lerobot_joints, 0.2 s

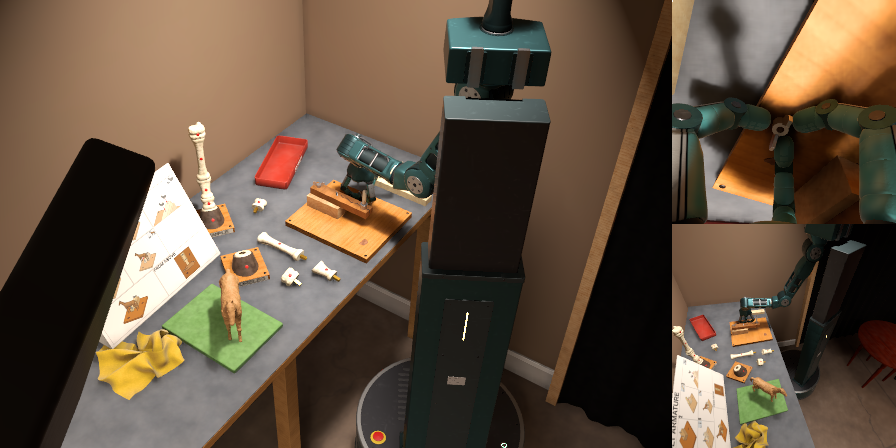R joints -52 17 74 -40 -86 -97, 388 275 816, 0 0 -100, -86 51 0, 21, tips 0 -22 136, 15 9 136, -15 9 136. Torso joints 756. Base. Camera -1416 223 2252, 76 6 -65, 7 -100 0
{"j1.pos": -51.5, "j2.pos": 17.4, "j3.pos": 74.0, "j4.pos": -39.7, "j5.pos": -86.0, "j6.pos": -97.1, "grip.pos": 14, "thumb_x.pos": 0.0, "thumb_y.pos": -21.7, "thumb_z.pos": 136.3, "index_x.pos": 15.2, "index_y.pos": 8.8, "index_z.pos": 136.1, "middle_x.pos": -15.1, "middle_y.pos": 8.7, "middle_z.pos": 136.2, "t1.pos": 756.4, "forward.pos": 0.0, "left.pos": 0.0, "turn_left.pos": 0.0}

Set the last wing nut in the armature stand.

{"j1.pos": -51.5, "j2.pos": 17.4, "j3.pos": 73.9, "j4.pos": -39.7, "j5.pos": -86.0, "j6.pos": -97.1, "grip.pos": 18, "thumb_x.pos": 0.0, "thumb_y.pos": -23.0, "thumb_z.pos": 136.5, "index_x.pos": 17.0, "index_y.pos": 10.3, "index_z.pos": 136.2, "middle_x.pos": -17.7, "middle_y.pos": 10.7, "middle_z.pos": 136.3, "t1.pos": 756.4, "forward.pos": 0.1, "left.pos": 0.0, "turn_left.pos": 0.0}
